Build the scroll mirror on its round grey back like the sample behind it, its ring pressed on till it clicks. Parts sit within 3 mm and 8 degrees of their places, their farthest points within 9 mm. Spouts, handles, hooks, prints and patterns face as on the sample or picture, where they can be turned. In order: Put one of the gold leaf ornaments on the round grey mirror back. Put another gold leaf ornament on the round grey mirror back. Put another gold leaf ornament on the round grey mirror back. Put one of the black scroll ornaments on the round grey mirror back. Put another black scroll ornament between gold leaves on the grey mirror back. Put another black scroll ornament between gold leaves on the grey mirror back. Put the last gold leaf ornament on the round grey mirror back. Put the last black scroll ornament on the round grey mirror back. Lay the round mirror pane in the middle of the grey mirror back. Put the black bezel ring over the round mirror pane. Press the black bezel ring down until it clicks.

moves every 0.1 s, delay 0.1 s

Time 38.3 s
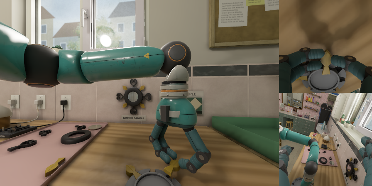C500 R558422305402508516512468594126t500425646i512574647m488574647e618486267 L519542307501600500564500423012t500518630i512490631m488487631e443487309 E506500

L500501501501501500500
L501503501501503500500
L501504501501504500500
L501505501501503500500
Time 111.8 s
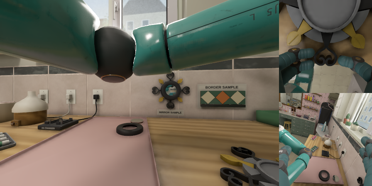C500 R558420306402508516513468594126t500425646i512574647m488574647e619485271 L557537270500600500599500489047t500533631i512469633m488469633e487485298 E506500

L499484502t500518515i500482514m500483514
L496475507501502498500t500516513m500488509
L490469515503505495500t500511507i500490504m500491504
L481470530507507492500i500494502m500494502
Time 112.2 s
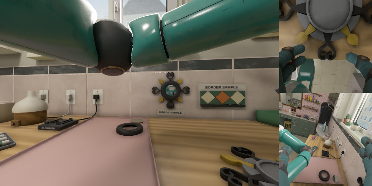C500 R558420306402507516513468594126t500425646i512574647m488574647e619485271 L554526275505600503599495484083t500551646i512451646m488451646e484480301 E506500

L472477544510508489500
L468485550511509488500t500501499
L467491552512509489500
L468494552512510494500t500501500
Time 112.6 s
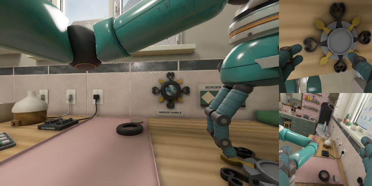C500 R558420306402508516513468594126t500425646i512574647m488574647e619485271 L540520298523596518593483469086t500552645i512449647m488449647e460477311 E506500

L468496552511510499500
L469498553509510502500
L469499553507510505500
L469500553507510506500
